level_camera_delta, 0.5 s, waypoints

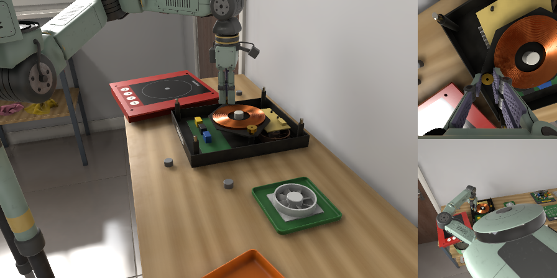R 42 369 894, 0 100 0, -18 0 -98, 22. Base. Camera 441, -2 50 87, 100 3 0

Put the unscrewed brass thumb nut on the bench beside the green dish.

R501497500500399500490 B500500500
